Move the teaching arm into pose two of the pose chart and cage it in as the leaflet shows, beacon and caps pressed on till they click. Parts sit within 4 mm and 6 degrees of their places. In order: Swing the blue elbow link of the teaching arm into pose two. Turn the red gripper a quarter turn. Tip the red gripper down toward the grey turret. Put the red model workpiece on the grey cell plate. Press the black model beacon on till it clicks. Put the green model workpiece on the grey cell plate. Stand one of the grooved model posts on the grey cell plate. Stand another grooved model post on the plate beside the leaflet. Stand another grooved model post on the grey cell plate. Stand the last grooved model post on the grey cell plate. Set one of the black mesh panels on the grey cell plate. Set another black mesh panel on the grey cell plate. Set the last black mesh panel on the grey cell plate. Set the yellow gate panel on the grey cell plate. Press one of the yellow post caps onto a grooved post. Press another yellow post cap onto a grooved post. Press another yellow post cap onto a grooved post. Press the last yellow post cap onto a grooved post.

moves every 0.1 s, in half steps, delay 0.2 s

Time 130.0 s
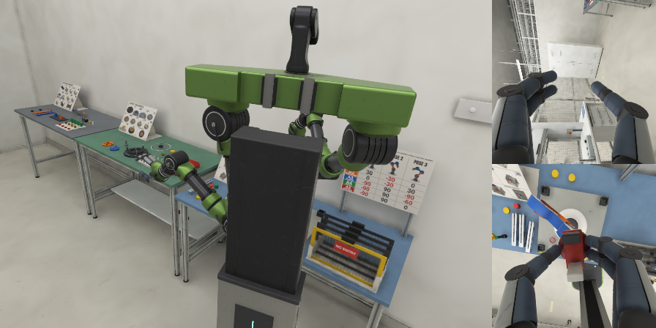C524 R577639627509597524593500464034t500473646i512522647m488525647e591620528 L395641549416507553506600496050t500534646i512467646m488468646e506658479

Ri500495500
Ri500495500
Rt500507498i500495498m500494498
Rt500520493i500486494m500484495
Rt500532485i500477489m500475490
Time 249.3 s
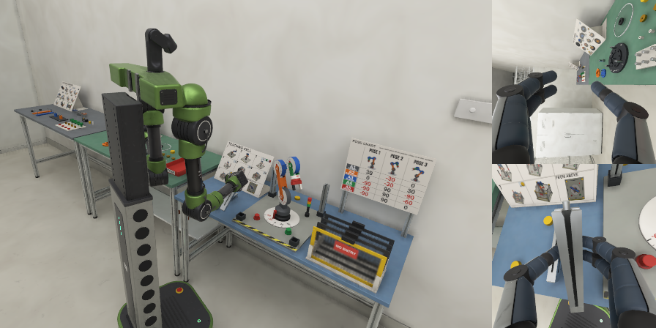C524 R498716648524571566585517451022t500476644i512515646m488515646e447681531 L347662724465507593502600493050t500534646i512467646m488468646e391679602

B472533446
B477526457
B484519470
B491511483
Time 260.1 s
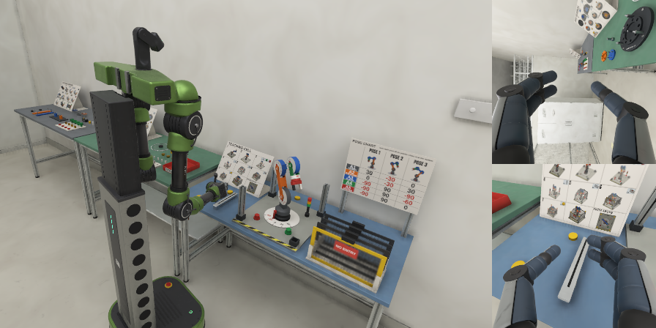C524 R472720664522535591598489481039t500472646i512527647m488527646e444680534 L307662716446507584504600494050t500534646i512467646m488468646e378679606

B509494539
B506495526
B503497513
hold
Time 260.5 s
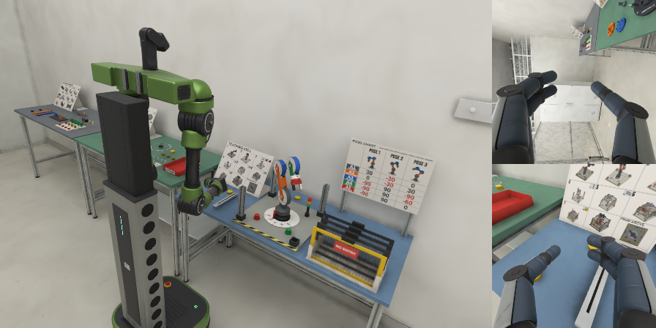C524 R464720675509535593599489495039t500472646i512527647m488527646e453680542 L293662704434507575505600494050t500534646i512467646m488468646e379679605

hold
hold
hold
R514508502489504505500
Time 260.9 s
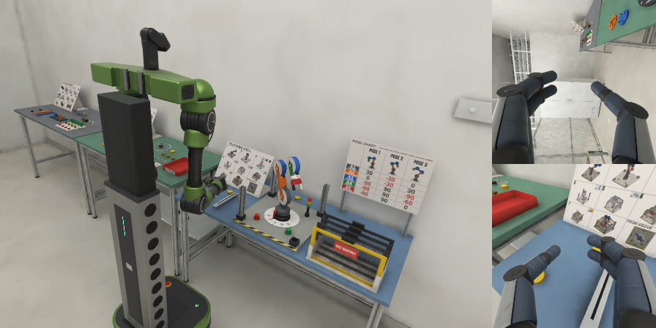C524 R463720676507535593599489496039t500472646i512527647m488527646e453680542 L291662702433507574505600494050t500534646i512467646m488468646e379679605

R529518507476510512500
R545528512464516518500
R556538517454522525500
R563540520446524528500
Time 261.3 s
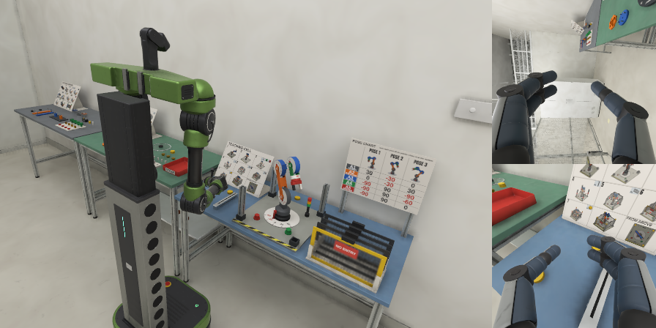C524 R466722677509542590600492494039t500472646i512527647m488527646e454680545 L291662702433507574505600494050t500534646i512467646m488468646e379679605

R564542521442526528500
R564538521441528527500
R559536522441528527500
R556530522441530524500
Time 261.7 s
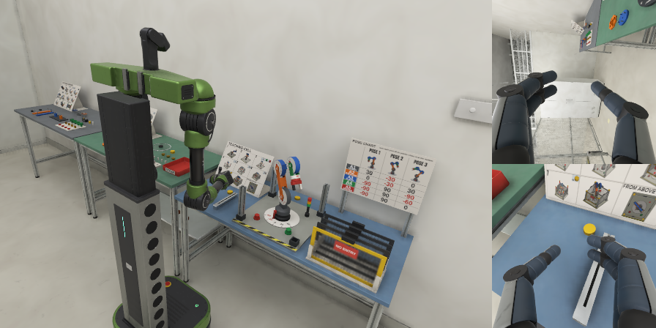C524 R476730680511570570598505480039t500472646i512527647m488527646e458681557 L291662702433507574505600494050t500534646i512467646m488468646e379679605

R551528521440530522500
R546524517440530522500
R542522515439532521500
R538518513440532520500
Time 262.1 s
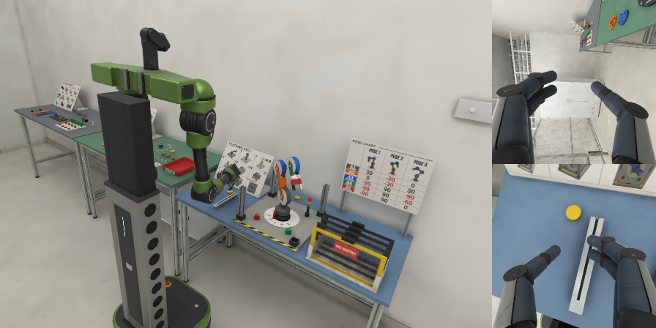C524 R484735683509588547593509465039t500472646i512527647m488527646e464679573 L292662703433507574505600494050t500534646i512467646m488468646e379679605

R532514512442532518500
R527510508450528516500
R521506505459522511500
R511502502474514508500
